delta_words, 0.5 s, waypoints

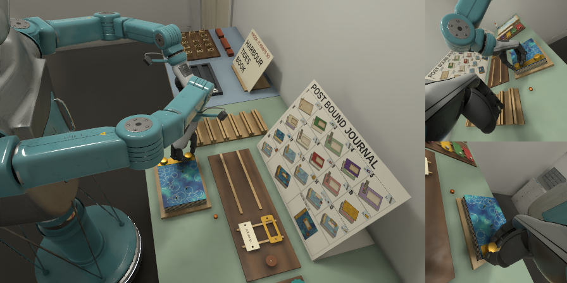R -76 720 590, 9 99 10, -67 14 -73, 21, tips 15 27 125, 22 64 126, 4 63 125. L -81 654 770, 0 100 0, -67 0 74, 0, tips 21 -44 80, 17 -46 124, 6 -44 75. Base. Camera 781, 0 74 67, 100 -1 0

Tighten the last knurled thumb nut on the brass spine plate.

R right 2 down 1 away 1 cw 40 close 17t500508498i499494499m500498500 L right 0 tipaway 0t500500500i500499501m500500500 B500500500
